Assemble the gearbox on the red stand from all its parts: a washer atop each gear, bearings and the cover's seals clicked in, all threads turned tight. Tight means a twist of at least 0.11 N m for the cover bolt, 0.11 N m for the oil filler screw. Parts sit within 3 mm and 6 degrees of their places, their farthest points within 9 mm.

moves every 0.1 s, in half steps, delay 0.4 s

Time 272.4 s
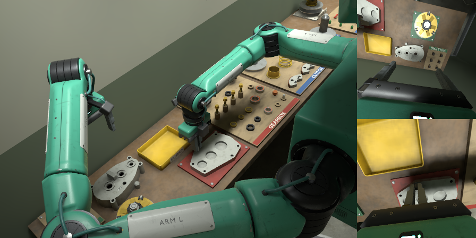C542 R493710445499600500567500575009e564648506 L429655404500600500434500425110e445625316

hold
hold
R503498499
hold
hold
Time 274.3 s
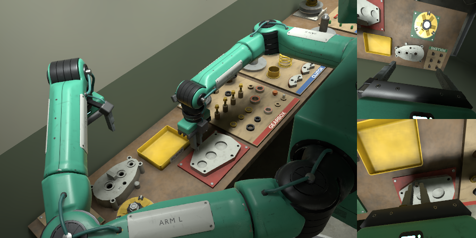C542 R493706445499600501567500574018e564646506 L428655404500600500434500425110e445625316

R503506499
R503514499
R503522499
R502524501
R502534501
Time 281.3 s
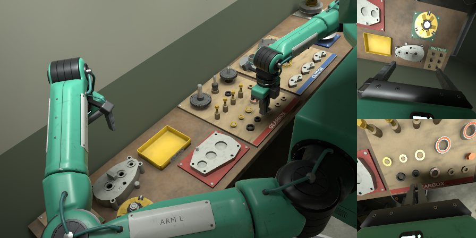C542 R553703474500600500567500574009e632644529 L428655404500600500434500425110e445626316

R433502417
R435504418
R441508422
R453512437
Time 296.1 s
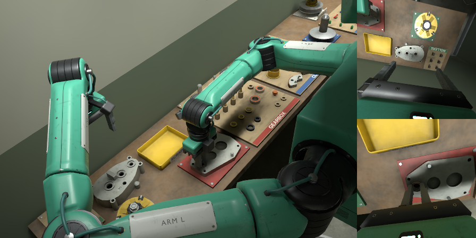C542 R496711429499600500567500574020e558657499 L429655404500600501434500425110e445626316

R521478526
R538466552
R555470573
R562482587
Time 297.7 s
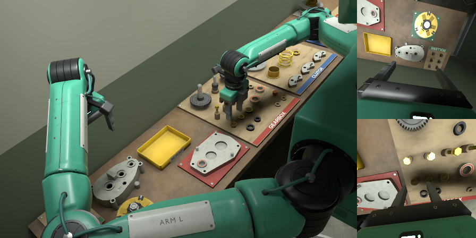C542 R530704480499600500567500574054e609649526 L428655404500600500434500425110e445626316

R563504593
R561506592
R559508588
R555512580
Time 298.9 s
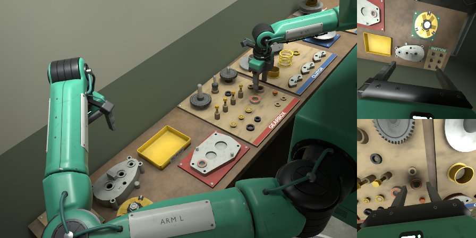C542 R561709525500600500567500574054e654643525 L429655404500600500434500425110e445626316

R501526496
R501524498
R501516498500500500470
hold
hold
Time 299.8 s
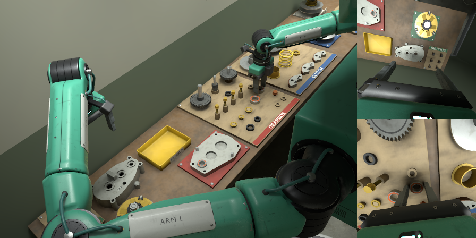C542 R561715525500600500567500574036e654645525 L429655404500600500434500425110e445626316

hold
R499486497
R497468493500502500500
R485454473500506500500
R466456443500512500500
R451464422500516500500
R445474410500518500500
R444482407500520500500
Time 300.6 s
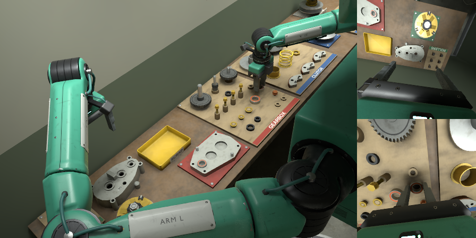C542 R561712525500600500567500574036e654644525 L429655404500600500434500425110e445626316

R444488407500520500500
R444490407500520500500
R443492409500522500500
R441494408499522502500
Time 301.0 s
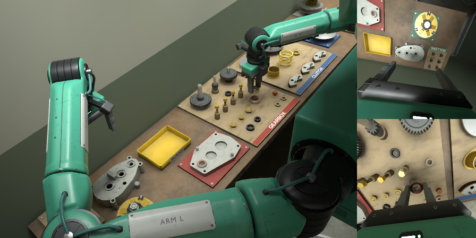C542 R551704510500600500575500567036e644645527 L428655404500600500434500425110e445626316

R442498406499522502500
R442500406500522500500
R444500407500522500500
R444500407500522500500
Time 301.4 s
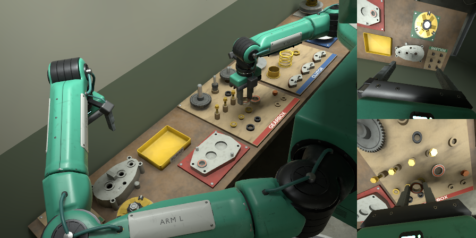C542 R539703491500600501584499554036e625649528 L429655404500600500434500425110e445626316

R445502410499522502500
R443506409499520502500
R443508409499520502500
R446510411500518500500
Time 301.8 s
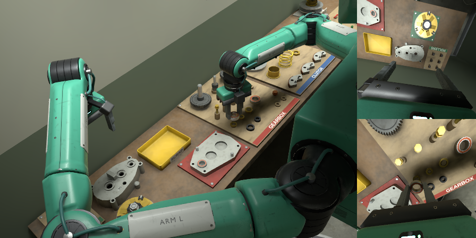C542 R527703472500600501591500540036e603653524 L428655404500600500434500425110e445626316

R449510418500516500500
R461514433499512502500
R475518454499508502500
R487516477
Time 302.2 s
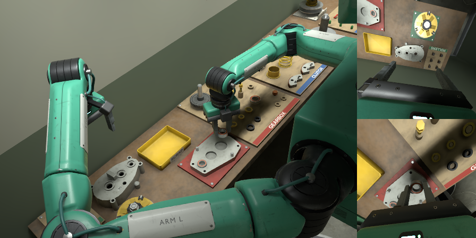C542 R514704453500600500597500526036e583658516 L428655404500600500434500425110e445626316

R496506492
hold
hold
R503498499
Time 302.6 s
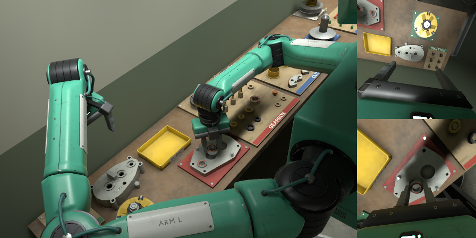C542 R505707439500600500599500517036e569661506 L428655404500600500434500425110e445626316

hold
hold
hold
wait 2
R503504502
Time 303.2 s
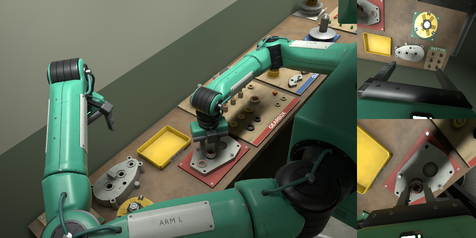C542 R504708437500600500599500517036e568662505 L428655404500600500434500425110e445626316

R505512503502502501500
R503514502
R503512499
R503512499
R503516499
R503518499
R503522499
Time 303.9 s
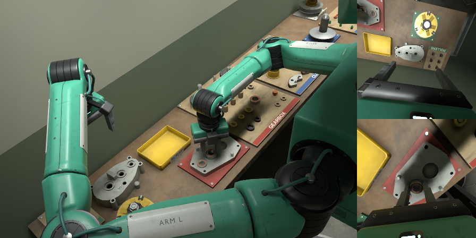C542 R505711438500600500599500516036e569662505 L428655404500600500434500425110e445626316

R503524499
hold
hold
hold
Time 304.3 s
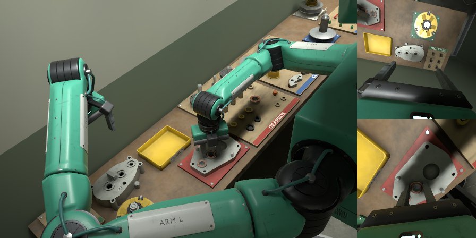C542 R505712438499600501599501516036e569663505 L429655404500600500434500425110e445626316

R503512499
R503502499500500500510
R503502499500500500509
hold
R503500499
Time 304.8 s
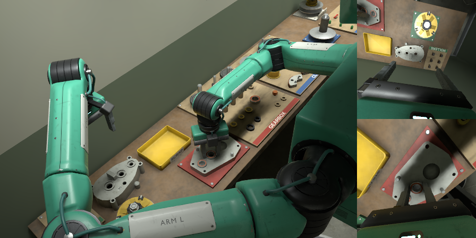C542 R505713438500600501599500516036e569663505 L429655404500600500434500425110e445626316

hold
R503490499
R503482499
R503484499
hold
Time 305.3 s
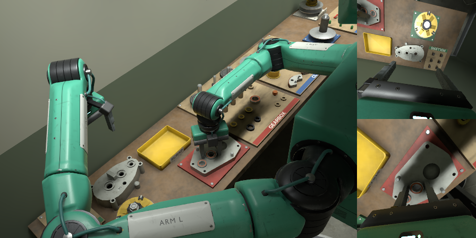C542 R505713438500600501599500516045e569663505 L428655404500600500434500425110e445626316

hold
R502498501500500500480
hold
hold
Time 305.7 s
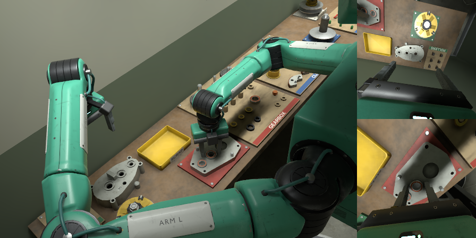C542 R505710438500600501599500516045e568662505 L428655404500600500434500425110e445626316

hold
R503504499
R503516499
R503524499
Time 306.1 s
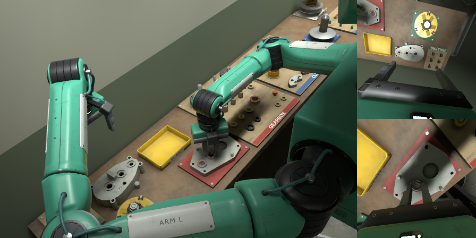C542 R505710438500600501599500516025e568662505 L428655404500600500434500425110e445626316

R503536499
R504540501
R503540499
hold
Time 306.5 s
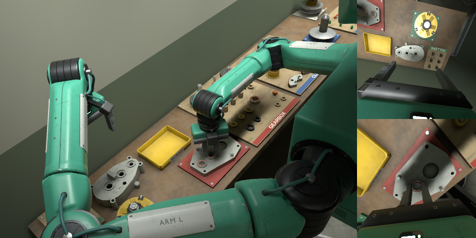C542 R505711438499600501599501516025e568662505 L429655404500600500434500425110e445626316

hold
hold
R503516499
R505494503
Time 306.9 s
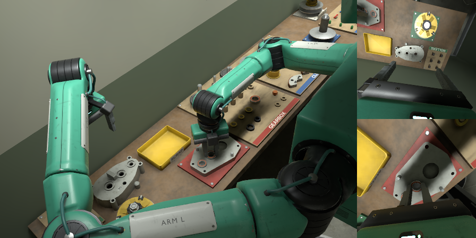C542 R505711438499600501599500516025e568662505 L429655404500600500434500425110e445626316

R519478522500498500500
R537466546499496502500
R554468567499494502500
R561480582500494500500
R562488587500494500500
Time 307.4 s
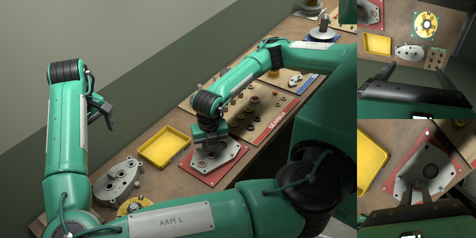C542 R505710438500600501599500516025e568662505 L428656404500600500434501425110e445626316

R562492587500494500534
R562494587500492500500
R564496588501492498500
R562498587501492498500
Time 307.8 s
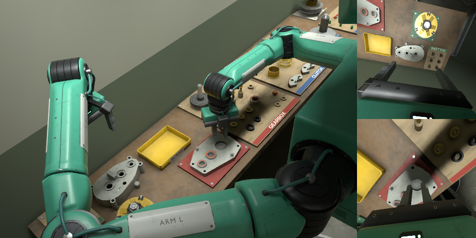C542 R515705453499600500598501520025e581658515 L429655404500600500434500425110e445626316

R562498587500492500500
R564500588500492500500
R564502588500494500500
R562504587500494500500
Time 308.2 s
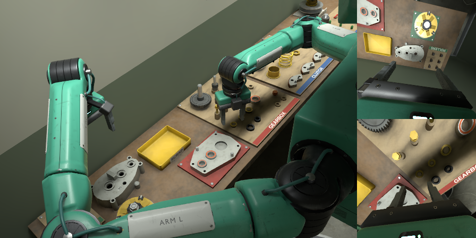C542 R528704471499600501597500526059e602655524 L428655404500600500434500425110e445626316

R560506586500494500500
R558510579500494500500
R551512571501494498500
R538516552
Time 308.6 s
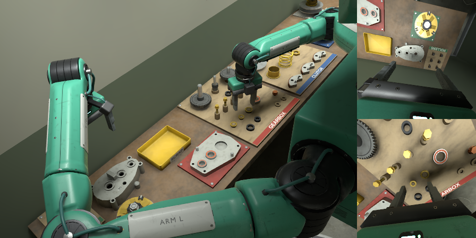C542 R541705490499600500595501531059e624651528 L429655404500600500434500425110e445626316

R524518533
R510512514
hold
R501500498
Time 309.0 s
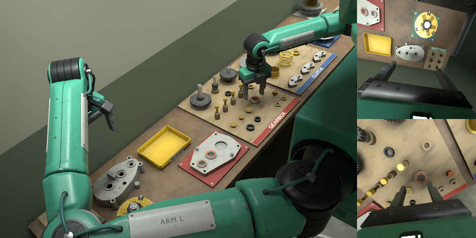C542 R552707506500600500594500535059e642648527 L429655404500600500434500425110e445626316

hold
hold
hold
R501504498
R500516500
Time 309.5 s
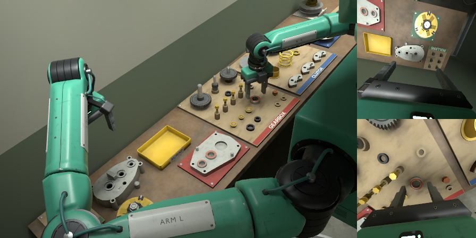C542 R554709509500600500594500535059e646648526 L428655404500600500434500425110e445626316

R498524499499500502500
R501524498
R501516498500500500470
hold
hold
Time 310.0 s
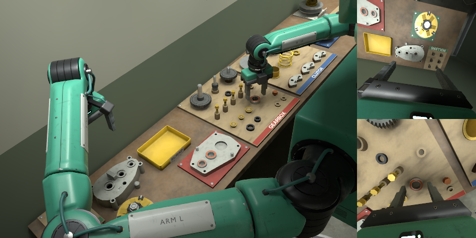C542 R554711509500600500594500535059e646649526 L429655404500600500434500425110e445626316

hold
hold
hold
R497490493
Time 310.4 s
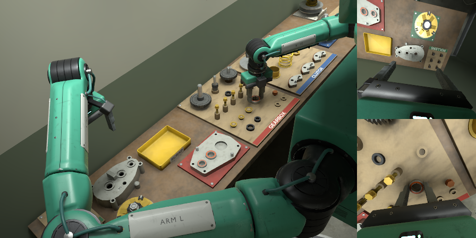C542 R554714509500600500594500535041e645650526 L429655404500600500434500425110e445626316

R491472484
R478462464
R463462437500502500500
R449470418
R443476409500502500500
R441484408500504500500
R442488406
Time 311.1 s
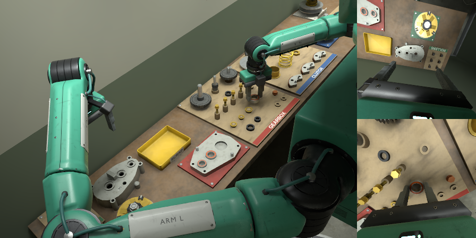C542 R551710506500600500594500535041e643650526 L429655404500600500434500425110e445626316

R442490406500504500500
R442492406
R442496406499504502500
R441500408
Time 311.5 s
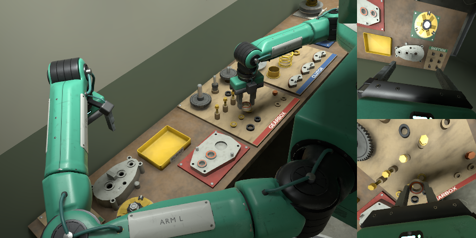C542 R540705488500600500595500533041e625653527 L428655404500600500434500425110e445626316

R444504412500504500500
R449506418
R459512432
R473518453
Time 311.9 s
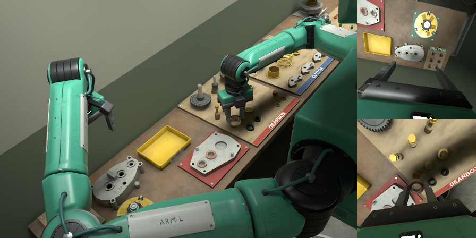C542 R527704468500600500595500530041e602657523 L428655404500600500434500425110e445626316

R488516475499502502500
hold
hold
R502498501
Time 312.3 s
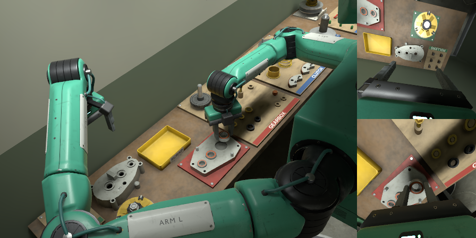C542 R516706451500600500596500528041e583660515 L428655404500600500434500425110e445626316

hold
hold
hold
hold
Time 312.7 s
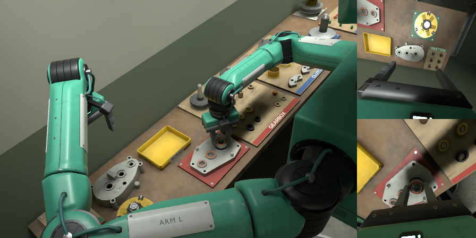C542 R514708448500600500596500527041e580662513 L428655404500600500434500425110e445626316

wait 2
R503504499
R504510501
R504512501
R502510501
R502514501
